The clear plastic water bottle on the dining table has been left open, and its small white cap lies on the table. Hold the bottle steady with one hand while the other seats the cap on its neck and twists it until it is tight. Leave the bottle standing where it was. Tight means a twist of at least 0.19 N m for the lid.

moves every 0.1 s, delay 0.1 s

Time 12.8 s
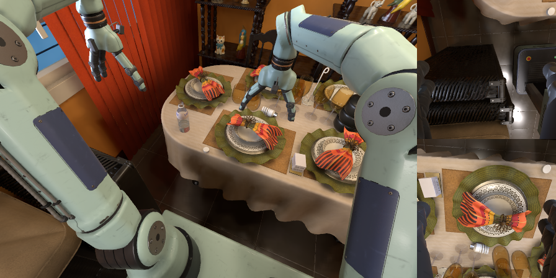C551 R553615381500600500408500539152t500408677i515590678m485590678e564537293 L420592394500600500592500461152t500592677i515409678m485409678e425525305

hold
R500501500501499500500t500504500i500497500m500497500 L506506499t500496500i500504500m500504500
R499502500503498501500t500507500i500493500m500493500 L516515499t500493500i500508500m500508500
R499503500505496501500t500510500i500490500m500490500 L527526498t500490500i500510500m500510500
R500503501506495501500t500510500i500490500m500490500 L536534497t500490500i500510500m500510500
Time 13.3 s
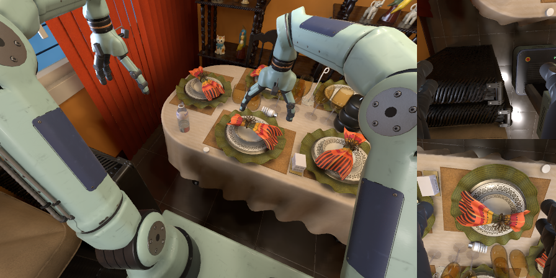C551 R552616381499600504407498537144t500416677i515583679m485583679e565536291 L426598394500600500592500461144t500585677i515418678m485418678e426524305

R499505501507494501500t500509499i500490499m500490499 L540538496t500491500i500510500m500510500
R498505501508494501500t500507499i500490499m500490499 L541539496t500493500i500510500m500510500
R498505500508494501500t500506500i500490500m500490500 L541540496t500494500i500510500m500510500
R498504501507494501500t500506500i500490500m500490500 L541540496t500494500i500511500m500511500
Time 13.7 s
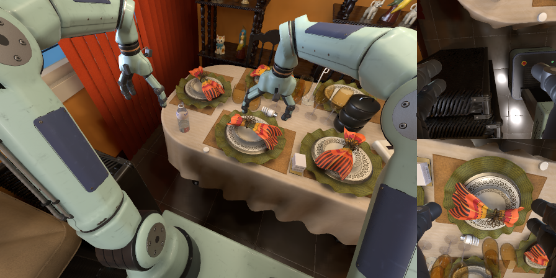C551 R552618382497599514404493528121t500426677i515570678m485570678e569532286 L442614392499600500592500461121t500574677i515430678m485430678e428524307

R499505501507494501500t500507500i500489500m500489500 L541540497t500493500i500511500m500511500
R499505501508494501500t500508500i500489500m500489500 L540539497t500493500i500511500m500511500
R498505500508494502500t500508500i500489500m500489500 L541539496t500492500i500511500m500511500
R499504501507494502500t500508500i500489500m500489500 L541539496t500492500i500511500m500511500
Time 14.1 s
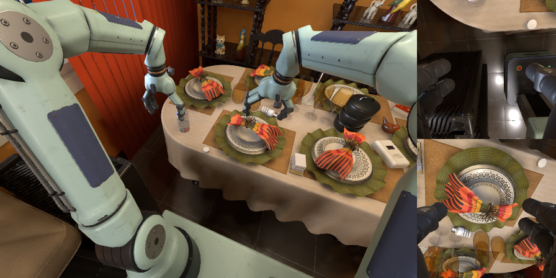C551 R551620382494597524402489519098t500435677i515556678m485556678e572530281 L459631391499600500592500461099t500565677i515444678m485444678e432526314

R499505501507493501500t500508500i500495500m500495500 L541540497t500491500i500511500m500511500
R498505501507493501500t500509500i500496500m500496500 L541540497t500491500i500511500m500511500
R498505501507494501500t500509500 L541539496t500491500i500512500m500512500
R499505501508494501500t500499500i500497500m500497500 L541539496t500491500i500512500m500512500
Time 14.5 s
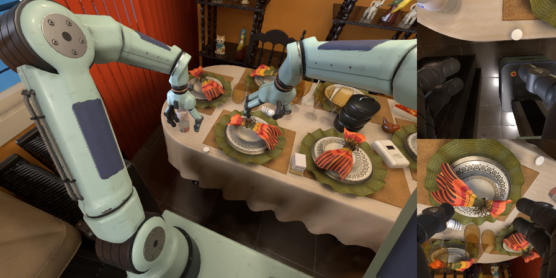C551 R550622383490594533401487508081t500446677i515550678m485550678e576529278 L477648389499600499592500461075t500554677i515457678m485457678e439530325

R499505501508494502500t500509499i500490499m500490499 L540539497t500491500i500505500m500505500
R499505501507494502500t500503500i500499500m500499500 L540539497t500490500i500504500m500504500
R499504501506495501500t500506500i500498500m500498500 L534533497t500489500
R499503500504497500500t500499500i500504500m500504500 L523523498t500498499
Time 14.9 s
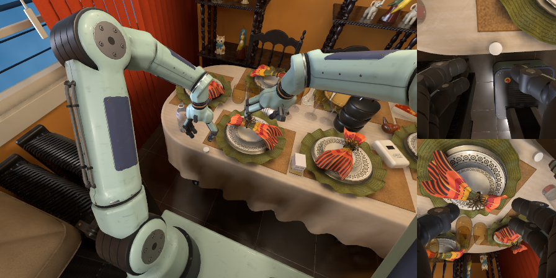C551 R549624384485590541401484498072t500451676i515546678m485546678e579528275 L493663388499600499592500461056t500542677i515464678m485464678e449537336

R499501500502498500500t500499500i500503500m500503500 L511511499t500493498i500507498m500507498
Rt500499500 L504503500t500497500i500501500m500501500
Lt500497500i500502500m500502500
Lt500491498i500505499m500505499
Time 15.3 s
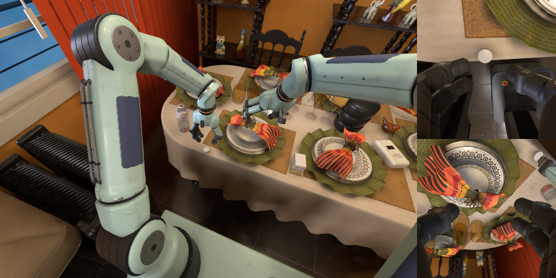C551 R549624384484589542401484496075t500450676i515548678m485548678e580528275 L496666388500600500592500461048t500538676i515467678m485467678e452538338

Lt500498500i500498500m500498500
L500503500i500501500m500501500
L500514501t500499501e500507508
L500526502t500498500i500502500m500502500
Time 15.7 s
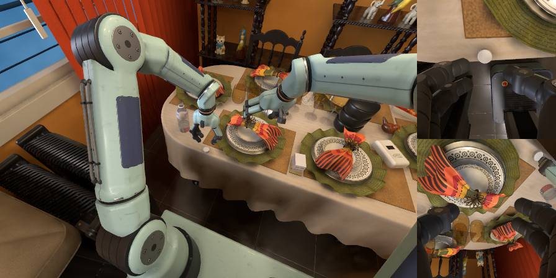C551 R549624384484589542401484496075t500450676i515548678m485548678e580528275 L496668388500600500592500461043t500535676i515469678m485469678e452539339

R500500500 L501539502t500490498i500507499m500507499
L501543501t500499500i500500501m500500501
L501535500t500495499i500504499m500504499
L500522501t500501501i500499500m500499500
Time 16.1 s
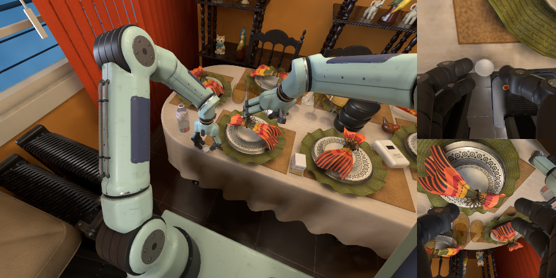C551 R549624384484589542401484496075t500450676i515548678m485548678e580528274 L496684388500600499592500461035t500529676i515472678m485472678e456547347

L500512500
L500507500i500499501m500499501
hold
Lt500501501
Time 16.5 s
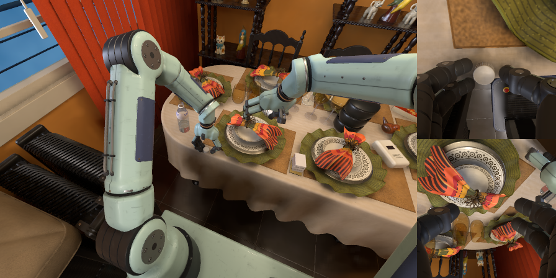C551 R549624384484589542401484496075t500450676i515548678m485548678e580528275 L496687389500600500592500461034t500529676i515472678m485472678e458549349

Li500499501m500499501
Lt500499501i500501501m500501501
Lt500496500i500505500m500505500
Lt500495500i500508500m500508500
Lt500494500i500506500m500505500
L499503500t500495500i500505500m500505500
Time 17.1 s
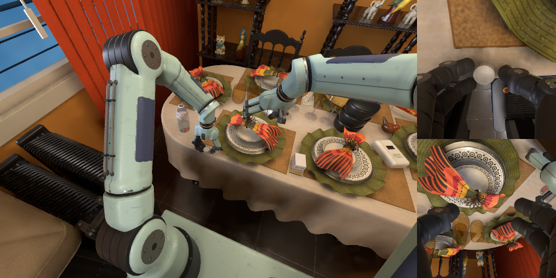C551 R549624384484589542401484496075t500450676i515548678m485548678e580528275 L496687389500600500592500461027t500527677i515477678m485477678e458548349

Lt500495500i500504500m500505500
Lt500499500i500501500m500501500
Lt500489496i500507497m500506497
Lt500480492i500514495m500513495
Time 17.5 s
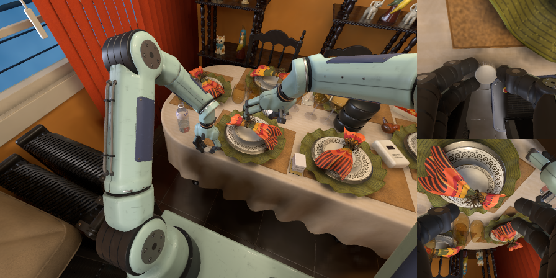C551 R549624384484589542401484496075t500450676i515548678m485548678e580528275 L497687389501600500592499461023t500525677i515480678m485480678e457548349

Lt500474489i500518493m500518493
L498500500
L499489500500499501500i500518493
L499474501500497500500
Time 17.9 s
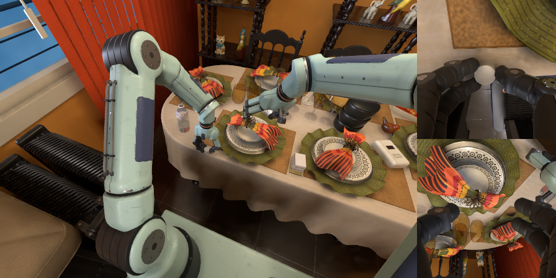C551 R549624384484589542401484496075t500450676i515548678m485548678e580528275 L496687389500600500592500461018t500522676i515481677m485481677e457548348

L498459503500493500500
L494452506500489500500e485479479
L490451511500487500500e484481480
L487452515500486500500e486485482
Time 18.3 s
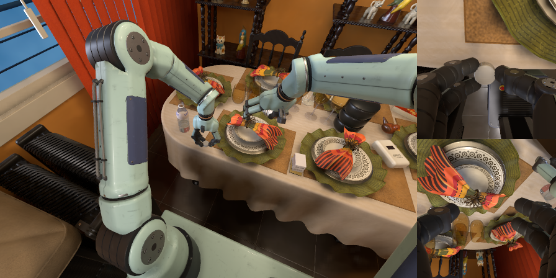C551 R549624384484589542401484496075t500450676i515548678m485548678e580528275 L494670391500600500596500472018t500522676i515481677m485481677e451539339

L486453518499486501500
R498501501501500500500 L485454519499486501500
R487504505504497501500 L484455520500486500500
R475509508507494501500 L483456521500486500500
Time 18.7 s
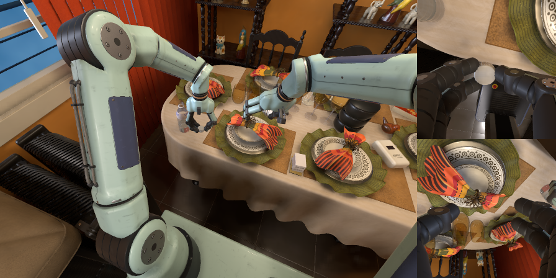C551 R548624384484589543401484496075t500450676i515548678m485548678e579528275 L488651398500600500600500492018t500522676i515481677m485481677e447534333

R463513512509492501500 L481458523500486500500
R455516515511491502500 L479461525500486500500
R452517516513490502500 L476466529500486501500
R452518516513490502500 L473471532499487501500
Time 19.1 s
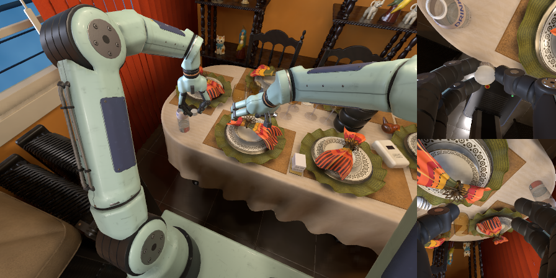C551 R533630390477582552403484482075t500450676i515548678m485548678e575531281 L480633408501600501599499512018t500522676i515481677m485481677e446534332

R452518517513489503500 L472479536499487500500
R452520517513489503500 L471487536500487500500
R453520518513489503500 L478494528501490500500
R453520518513490502500 L485498517501494501500
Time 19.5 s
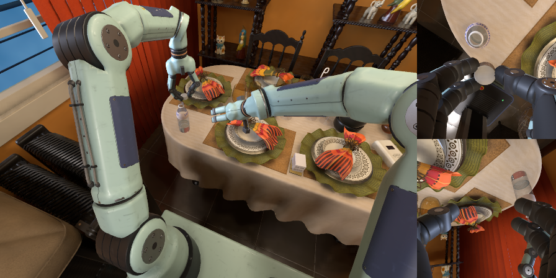C551 R512638397466571562408486465076t500450676i515548678m485548678e567537291 L469625422500600500595500531018t500522676i515481677m485481677e446539338

R455521518513490502500 L494499507
R455523518513490502500e478527529 L498500502
R457525519513489503500e481532531 L500500500500500500500
R458527520513489503500e481537532
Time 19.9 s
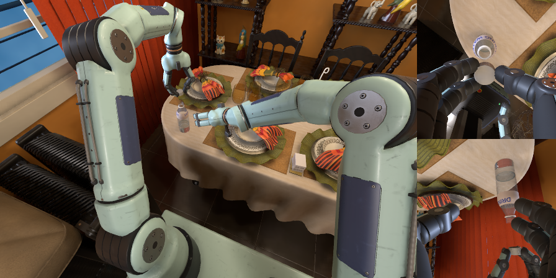C551 R493646405454559567414491450076t500450676i515548678m485548678e557547303 L466625425500600500594500534018t500522676i515481677m485481677e447540340

R460530521513489502500e484542533
R466531520513491502500e488545531
R478526515510493502500e493538524
R489518510506496502500e498526515
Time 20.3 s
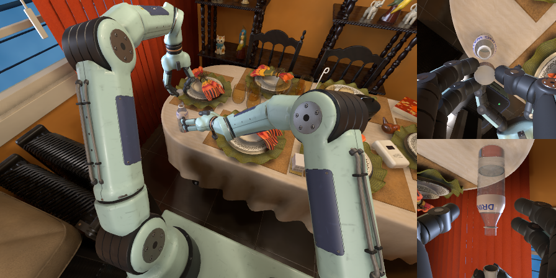C551 R477658413443546568423498437076t500450676i515548678m485548678e552564315 L466625425500600500594500534018t500522676i515481677m485481677e447540339

R496508505503498501500
hold
R501500500
hold
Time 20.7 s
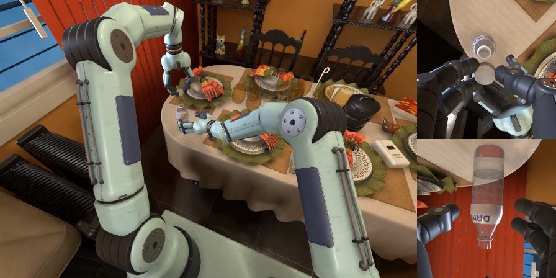C551 R475661415441542568424500435076t500450676i515548678m485548678e552567317 L466625425500600500594500534018t500522676i515481677m485481677e447540340

hold
hold
R487509514t500502500i500498500m500498500
R475517526t500504500i500497500m500497500
R473520528t500501500i500499500m500499500
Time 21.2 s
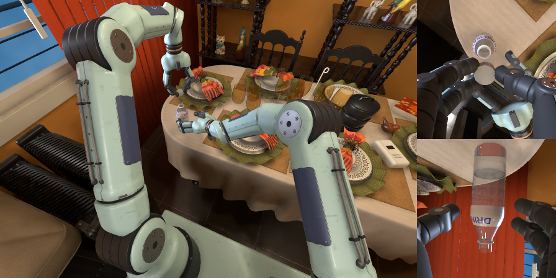C551 R470665420441542568424500434073t500452676i515547678m485547678e548573320 L466625425500600500594500534018t500522676i515481677m485481677e447540340

R480514522t500503500i500497500m500497500
R490507511t500506500i500496500m500496500
R496502504t500501500i500499500m500499500
Rt500503500i500497500m500497500
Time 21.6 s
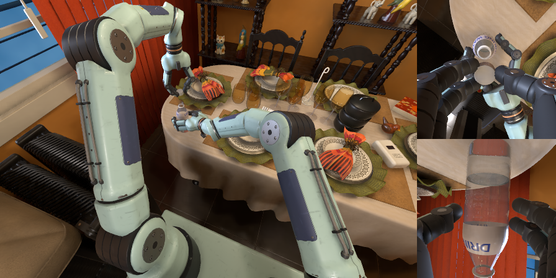C551 R465668426441542568424500435066t500456677i515544678m485544678e544581322 L466625425500600500594500534018t500522676i515481677m485481677e447540339

Ri500498500m500498500
Rt500505500i500495500m500495500
Rt500505500i500495500m500495500
Rt500505500i500495500m500495500
Rt500501500i500495500m500495500
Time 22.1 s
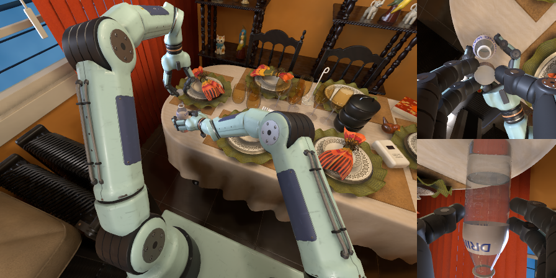C551 R465668426441542569424500435057t500460677i515540678m485540678e544581322 L466625425500600500594500534018t500522676i515481677m485481677e447540340

Rt500503500i500498500m500498500
Rt500510498i500494499m500494499
Rt500517496i500490498m500490498
Rt500518495i500487497m500488497
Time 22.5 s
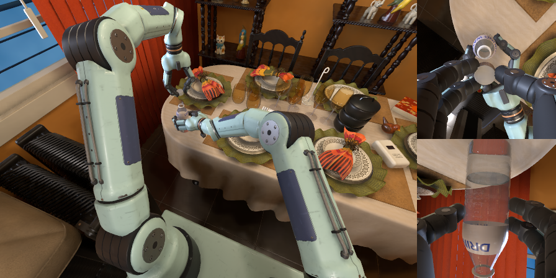C551 R465668426441542569424500435055t500461677i515539678m485538678e544581322 L466625425500600500594500534018t500522676i515481677m485481677e447540340

Rt500518495i500486497m500486497
Rt500517496
hold
Ri500486497
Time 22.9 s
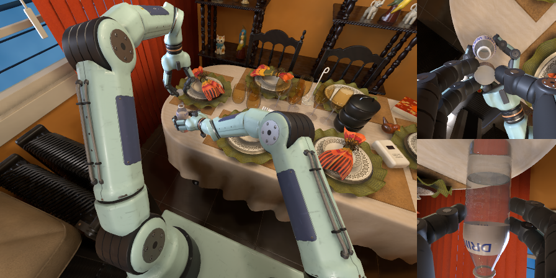C551 R465668426441542569424500435053t500462676i515538678m485538678e544581322 L466625425500600500594500534018t500522676i515481677m485481677e447540340

hold
L499505501
L497515503
L496525505
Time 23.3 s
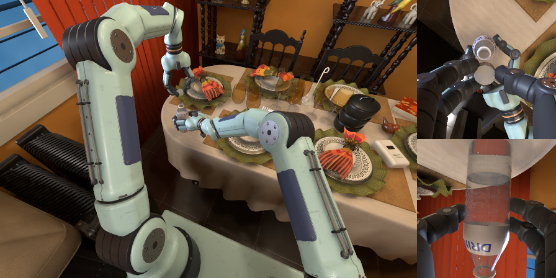C551 R465668426441542569424500435053t500462676i515538678m485538678e544581323 L466626425500600500594500534018t500522676i515481677m485481677e447541341

L497531505e496509510
L498528503
L499520501
L500512500501496500500
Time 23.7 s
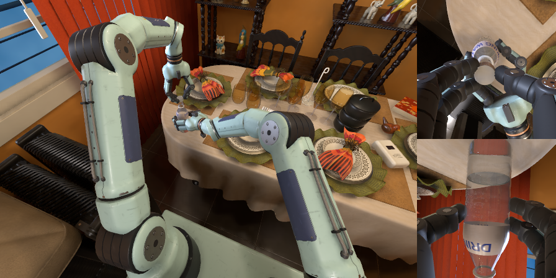C551 R465669426441542569424500435053t500462676i515538678m485538678e544581322 L465638427500600500594500534018t500522676i515481677m485481677e446544344

L501507500500488500500
L500505500500477500500
L500503500500465500500
L500502499500457500500
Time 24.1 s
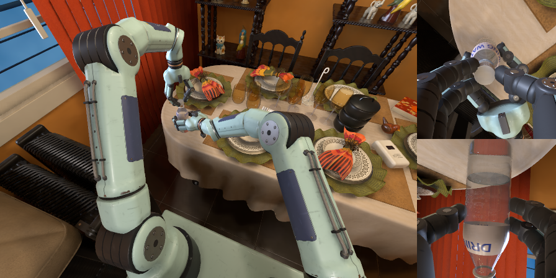C551 R465669426441542569424500435053t500462676i515538678m485538678e544581323 L465641427500600500584500555018t500522676i515481677m485481677e447544344

L500501500500454500500
L500500501500454500500
L500503500500467500500
L500506500500485500500
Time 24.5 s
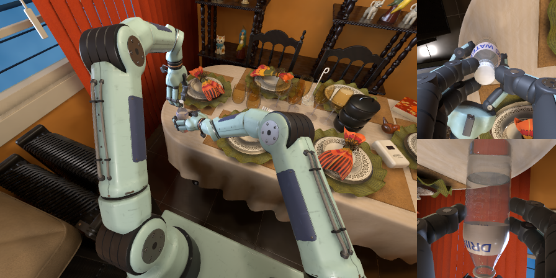C551 R465669426441542569424500435053t500462676i515538678m485538678e544581323 L465642427500600500534500594018t500522676i515481677m485481677e451544344

L500506500
hold
hold
L501502499500517500500e493501501
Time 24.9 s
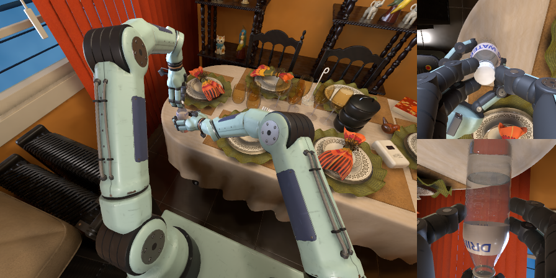C551 R465669426441542569424500435053t500462676i515538678m485538678e544581323 L465643427500600500528500596018t500522676i515481677m485481677e452544345

L501502499500533500500
L500502499500543500500
L500502500500547500500
L500502500500548500500
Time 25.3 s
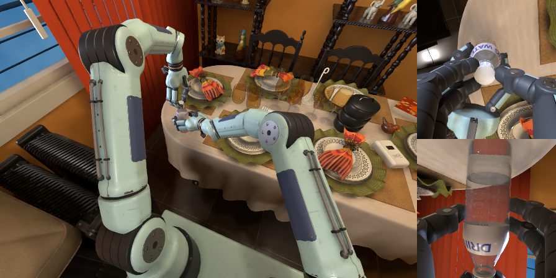C551 R465669426441542569424500435053t500462676i515538678m485538678e544581323 L465643427500600500567500574018t500522676i515481677m485481677e448545345

L500502499500548500500
L500502499500548500500
L500502499500547500500
L500502500500547500500
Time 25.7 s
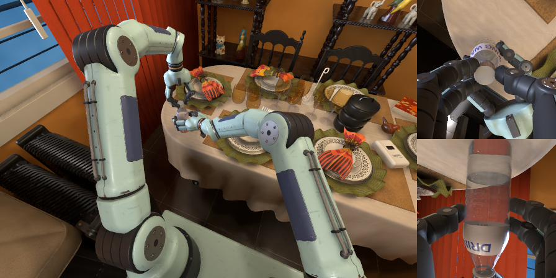C551 R465669426441542569424500435053t500462676i515538678m485538678e544581323 L465644427500600500599500516018t500522676i515481677m485481677e445545345

L500502500500547500500e489505502
L500502499500547500500
L499502499500547500500
L499502499499547500500
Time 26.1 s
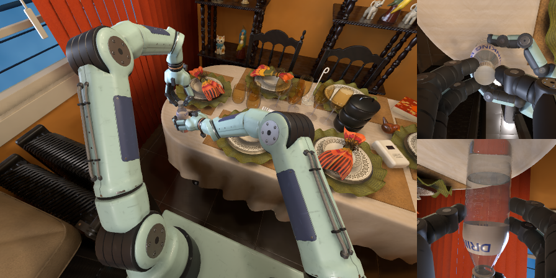C551 R465669426441542569424500435053t500462676i515538678m485537678e544581323 L465643427500600501588500452018t500522676i515481677m485481677e441546345

L500502500499547500500
L500502500500547500500
L499502500500547500500
L499502500500547500500
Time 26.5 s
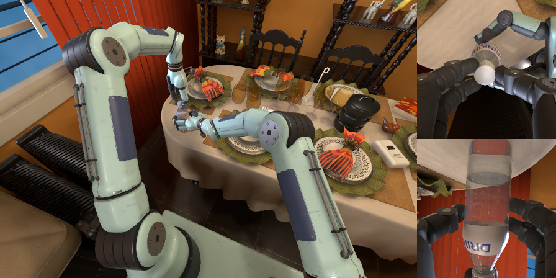C551 R465669426441542569424500435053t500462676i515538678m485537678e544581323 L465643427500600500540500409018t500522676i515481677m485481677e438547346

L499502500500547500500
L500502500500547500500e491505503
L500502500500547501500
L500502501500546501500
